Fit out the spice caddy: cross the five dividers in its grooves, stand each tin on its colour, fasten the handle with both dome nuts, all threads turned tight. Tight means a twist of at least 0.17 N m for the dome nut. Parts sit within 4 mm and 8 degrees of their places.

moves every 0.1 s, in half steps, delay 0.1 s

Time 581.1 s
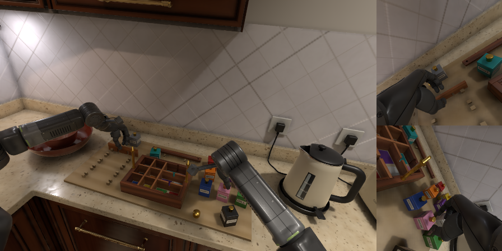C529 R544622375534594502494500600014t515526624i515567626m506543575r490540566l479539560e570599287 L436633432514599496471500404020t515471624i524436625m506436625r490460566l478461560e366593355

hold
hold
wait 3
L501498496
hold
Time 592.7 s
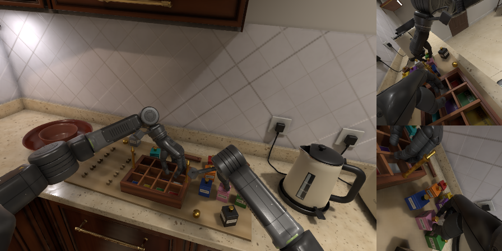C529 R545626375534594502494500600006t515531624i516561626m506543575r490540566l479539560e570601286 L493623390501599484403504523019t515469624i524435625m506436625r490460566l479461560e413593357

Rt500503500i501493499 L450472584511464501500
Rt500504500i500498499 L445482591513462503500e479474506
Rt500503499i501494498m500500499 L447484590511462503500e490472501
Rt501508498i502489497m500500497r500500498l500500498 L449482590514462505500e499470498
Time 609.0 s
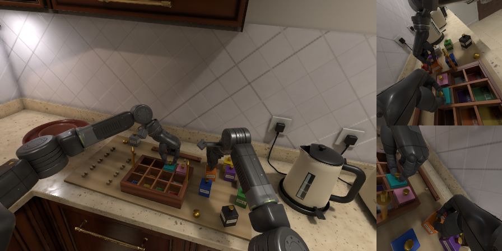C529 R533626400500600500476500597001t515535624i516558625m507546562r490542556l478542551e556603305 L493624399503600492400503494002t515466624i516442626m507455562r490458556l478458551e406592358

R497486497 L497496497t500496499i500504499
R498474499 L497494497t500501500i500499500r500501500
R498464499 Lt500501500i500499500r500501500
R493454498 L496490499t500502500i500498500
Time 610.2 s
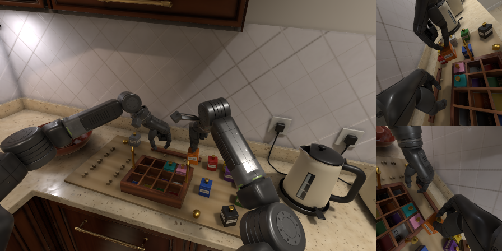C529 R508602395497600500484499599001t515535624i516558625m507546562r489543556l478542551e549591311 L478615415500600505405502468015t515474625i515432626m507457571r490460562l479460558e396585359

R387500480499512502500 L435498569517464508500r500500502e473484499
R389500479499512504500 L435500567515464509500r500500502e481482499
R391508479499510504500 L433498569515464511500m500500501r500500502
R402516482501508504500e459500523 L435498569515464511500r500500502
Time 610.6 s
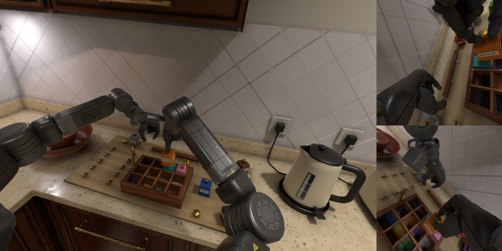C529 R485603392494600500492499600001t516535624i516558625m507546562r489543556l478542551e540590317 L465615430492599514416501445015t515474625i515432626m506457574r490460565l479461560e392582359

R437530488501506502500 L436500571514464513500
R471536493 L438498570514464513500
R499528496 L440506570512464513500
R503508497 L446512564512468513500
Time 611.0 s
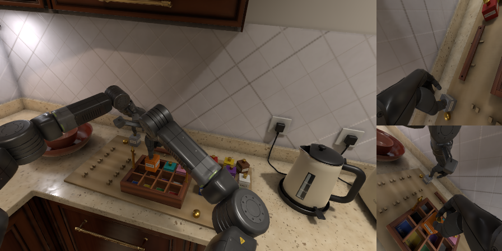C529 R476610390494600500495499600001t516535624i516558625m507546562r489543556l478542551e537593319 L451616445479596519433500426014t515474625i515432626m506457574r490460566l479461560e396581358

L461526541509478510500
L482534517505490505500
L493526504
L499510498
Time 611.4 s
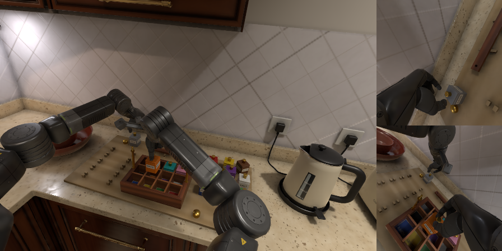C529 R477610390494600500495499600001t516535624i516558625m507546562r489543556l478542551e537593319 L445622451473594520441500419014t515474625i515432626m506457574r490460566l479461560e399583358

L501498496501500502500
hold
hold
hold
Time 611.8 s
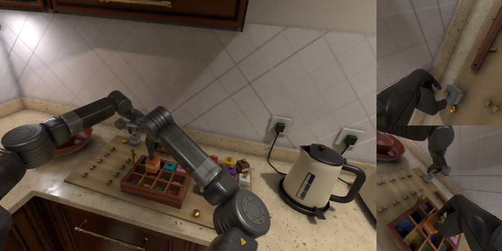C529 R477610390494600500495499600001t516535624i516558625m507546562r489543556l478542551e537593319 L445622451472594520441500419014t515474625i515432626m506457574r490460566l479461560e400583358

hold
R501498498 L503496495
hold
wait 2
R501502496505498503500 L499512496t500497500i500504500
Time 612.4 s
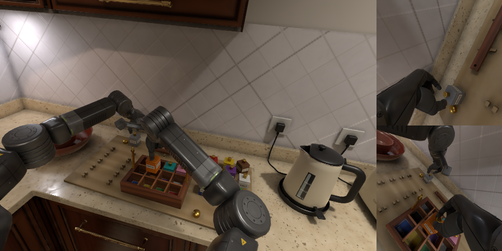C529 R477610390494600500495499600001t516535624i516558625m507546562r489543556l478542551e537593319 L446622451472594520441500419014t515474625i515432626m506457574r490460566l479461560e400583358

R504508493510496508500 L501524496t500494500i500506500
R506512490513494511500 L501526496i500506500
R508512490513494511500 L501516498t500495500i500507500
R504512493510496508500 Lt500495500i501506500
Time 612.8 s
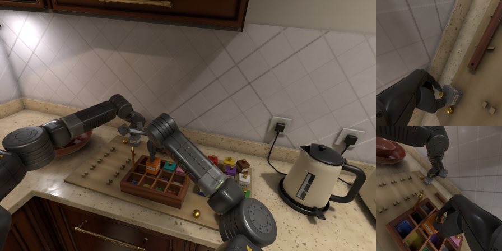C529 R478612390487599508492491599001t516535624i516558625m507546562r489543556l478542551e542598315 L446626451472594520441500419006t515468625i515439626m506457574r490460566l479461560e399586359

R503512495 L499502496t500497500i501507500
R501508496 Lt500500499i501508499
R502506493 Lt501495498i501506498
R501506496495500497500 Lt501489497i502510496m500500498r500500498l500499498
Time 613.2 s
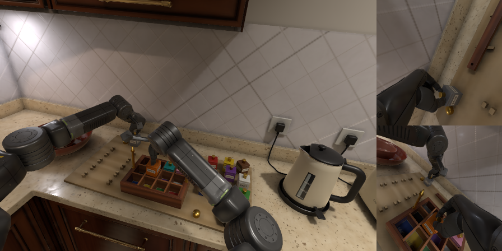C529 R478615389486598510491489599001t516536624i516558625m507546562r489543556l478542551e544601314 L446626451472594520441500419004t515469625i516442627m506457574r490460566l479461560e399586359

R496508501491500496500 Lt502483495i503514494m500500497r500500497l501500497
R494510508488500493500 Lt501483495i502514495m500500497l501500497
R494510510488500493500 Li502514495m500500497r500500497l501500497
R495504505 Lm500500497r500500497
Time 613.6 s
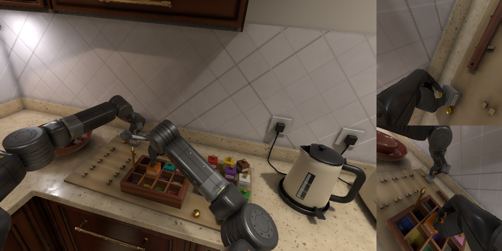C529 R478617390490599503491496600001t516536624i516558625m507546562r489543556l478542551e541600316 L446626451472594520441500419002t515467624i516443626m506456571r490460563l479461556e399586359

R498500501498500499500 Lm500500497l500500498
Lm500500497r500500497l500500498
hold
Lm500500497r500499497l500499498
R499506498
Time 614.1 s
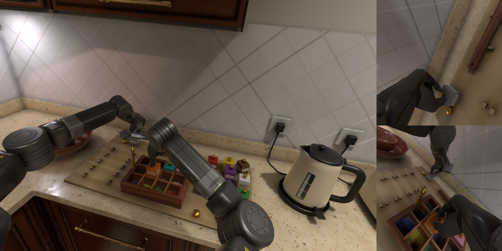C529 R477618390490600501491498600001t516536624i516558625m507546562r489543556l478542551e540599317 L446626451472594520441500419002t515467624i516443626m506456567r490460559l479460553e399586359

R499522498
R499534498 Lm500500497r500499499l500499499
R499532498
R499522498
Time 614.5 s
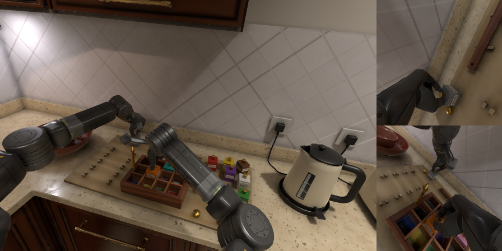C529 R477623390490600501491498600001t516536624i516558625m507546562r489543556l478542551e541603316 L446626451472594520441500419002t515467624i516443626m506456564r490459557l478459552e399586359

Lm500499499r499499499l500499499
hold
hold
R501498498t500506498i501493497 L499496496
R501496498t500499500i500499500 L499492496
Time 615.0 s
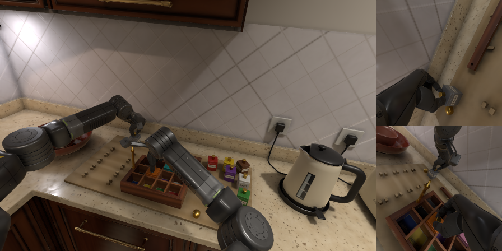C529 R477624390490600502491498600001t516536624i516558625m507546562r489543556l478542551e541603316 L446626451472594520441500419003t515467624i516443626m506455563r490458556l478458551e399586359

Ri500501500 L499482496t501487496i502512496r500499499
R499490498t500499500i500502500 L501474496t501491498i501508498
R499474496t500499500i500502500 L503466489t501493498i501506498m500500501r500499500
R506456498t500498500i499503500 L507464480i501507498r500500501l501501501
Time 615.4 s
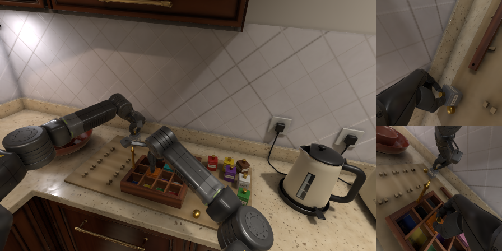C529 R477624390490600501491498600004t515533624i516560625m507546562r489543556l478542551e541602316 L446623451472594520441500419003t515466625i516442626m506455563r490457556l478458551e399584358

R531440506500502500500t500493500i499508500m500499504r500498504l501498502e506462500 L515456463t501491498i501509497
R560434517499506502500t500494500i499507500m500500505r500499503l500499503 L525452446t501490497i502511496e474466496
R588440518499510504500m500497506r500498507l501498505 L537456426498500501500t501488497i502512496
R604452516499510504500m500499506r500500504l500499503 L545460412t501487496i502513495m500500499r500499499l500499499
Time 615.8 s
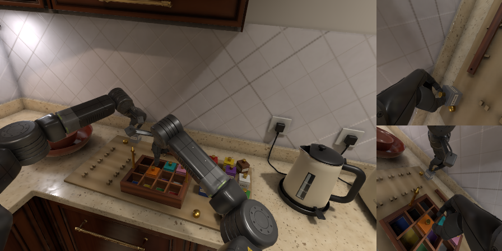C529 R485612393489599501494498600013t515527624i515567625m507545566r490542559l478541553e544596315 L450615443472594520441500419003t515467625i516442626m506455564r490458557l479459552e394578358

R611462504499510504500m500501504r500500504l500500502 L549466402498502499500t502485495i503514495
R610468492499512504500m499501504r500500502l500500502 L549466402498502499500t502484495i503515495
R607474474499514504500r500500502 L547468403t502485495
R600482457499512504500r500500502e557498448 L549468402496500501500e510470491
